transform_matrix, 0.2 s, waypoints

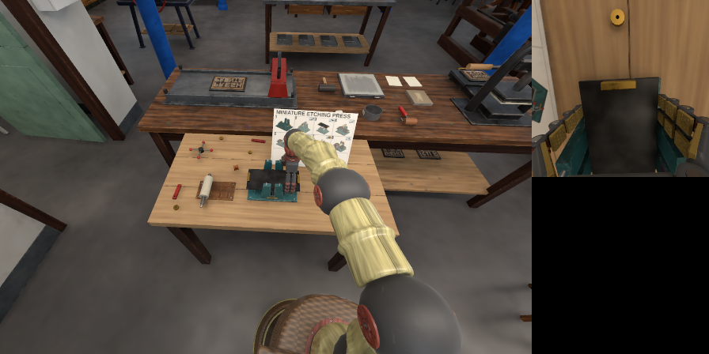R 662 234 61, -1 -1 -100, -98 -17 1, 123. Base. Head 13 53. Camera 51 211 899, 58 14 -80, 23 -97 0
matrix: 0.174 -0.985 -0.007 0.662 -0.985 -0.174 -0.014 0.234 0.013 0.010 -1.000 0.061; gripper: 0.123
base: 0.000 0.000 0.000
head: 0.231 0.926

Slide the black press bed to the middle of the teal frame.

matrix: 0.174 -0.985 -0.010 0.661 -0.985 -0.174 -0.008 0.236 0.006 0.011 -1.000 0.060; gripper: 0.114
